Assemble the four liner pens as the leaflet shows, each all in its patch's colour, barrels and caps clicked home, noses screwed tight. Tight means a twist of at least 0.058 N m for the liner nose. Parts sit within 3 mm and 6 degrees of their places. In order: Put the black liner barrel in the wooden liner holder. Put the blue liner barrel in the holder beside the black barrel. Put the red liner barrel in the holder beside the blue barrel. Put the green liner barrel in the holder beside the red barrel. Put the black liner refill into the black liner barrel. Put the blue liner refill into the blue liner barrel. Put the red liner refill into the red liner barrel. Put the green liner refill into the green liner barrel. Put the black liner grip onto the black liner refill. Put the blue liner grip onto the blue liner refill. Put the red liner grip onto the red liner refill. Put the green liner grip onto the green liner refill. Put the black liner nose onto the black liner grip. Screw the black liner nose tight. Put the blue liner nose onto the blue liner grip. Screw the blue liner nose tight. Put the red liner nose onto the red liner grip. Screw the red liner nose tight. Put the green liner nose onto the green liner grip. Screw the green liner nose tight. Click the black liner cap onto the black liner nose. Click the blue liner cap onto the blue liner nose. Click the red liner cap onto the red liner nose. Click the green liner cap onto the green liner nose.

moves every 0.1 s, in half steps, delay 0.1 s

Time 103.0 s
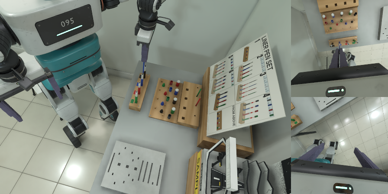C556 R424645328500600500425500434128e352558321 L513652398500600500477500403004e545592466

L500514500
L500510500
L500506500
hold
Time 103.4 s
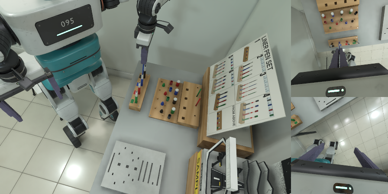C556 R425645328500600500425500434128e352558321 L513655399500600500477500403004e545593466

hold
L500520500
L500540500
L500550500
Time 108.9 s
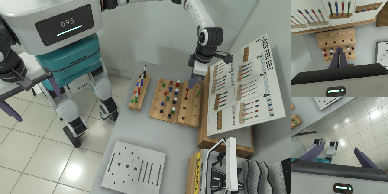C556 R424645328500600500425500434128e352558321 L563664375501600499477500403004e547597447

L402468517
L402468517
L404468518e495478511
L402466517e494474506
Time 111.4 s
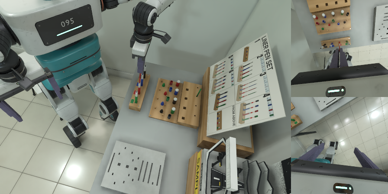C556 R424645328500600500425500434128e352559321 L509655385500600500477500403004e546589451

L500552500e504514498
L500556500
L500558500
L501554498
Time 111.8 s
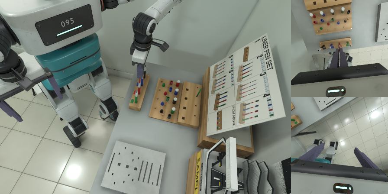C556 R425645328500600500425500434128e352558321 L509666385500600500477500403004e546593450

L500540500
L500526500
L500512500
L500504500
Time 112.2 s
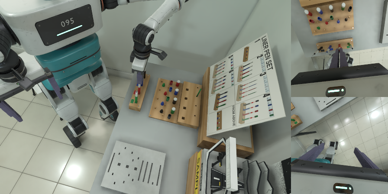C556 R424645328500600500425500434128e352558321 L509675385500600500477500403004e547597449

hold
hold
L500500500500500500520
hold
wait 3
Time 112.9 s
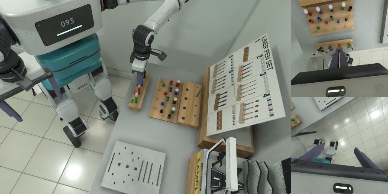C556 R424645328500600500425500434128e352558321 L509676385500600500477500403013e547598449

hold
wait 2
L522498495
L549498490
L574502492
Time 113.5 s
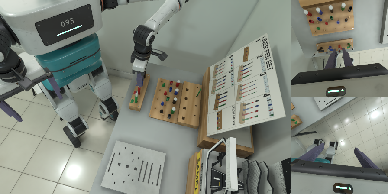C556 R424645328500600500425500434128e352558321 L511675384500600500477500403024e547598450

L591504494
L600508502e500506531
L602512510e499504532
L600514513499500497500
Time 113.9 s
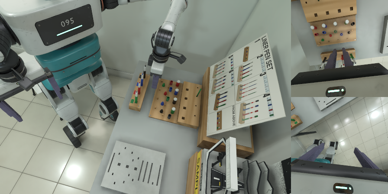C556 R425645328500600500425500434128e352558321 L530676383499600500477500403024e548600456

L600516513
L601514512
L601514512
L601514512
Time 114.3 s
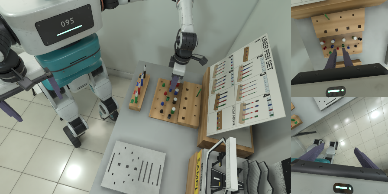C556 R424645328500600500425500434128e352558321 L553680386499600500477500403024e547602460

L599514508
L593512499
L586508490
L570506487
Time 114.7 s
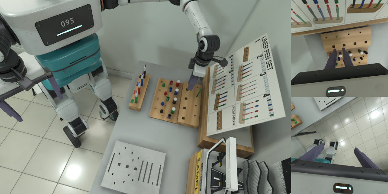C556 R425645328500600500425500434128e352558321 L575683388499600500477500403024e548605457

L551504487
L527502491
hold
hold
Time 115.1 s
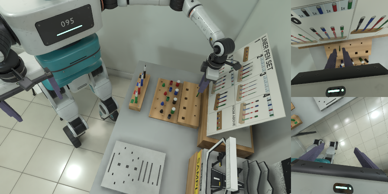C556 R425645328500600500425500434128e352558321 L586684386499600500477500403024e548606449

hold
L500500500500500500476
hold
hold
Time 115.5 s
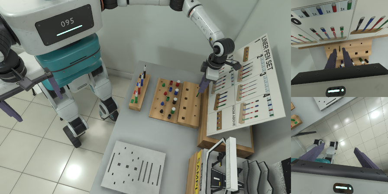C556 R424645328500600500425500434128e352558321 L587684386500600500477500403024e548606450

hold
hold
hold
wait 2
L501480498e498482499
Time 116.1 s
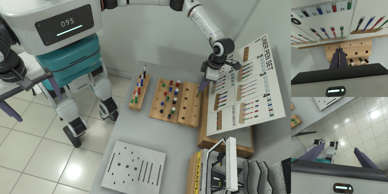C556 R424645328500600500425500434128e352558321 L586684386500600500477500403004e548606450

L498456499e498476503
L489440498e499478506
L477438495e499476506
L451448488
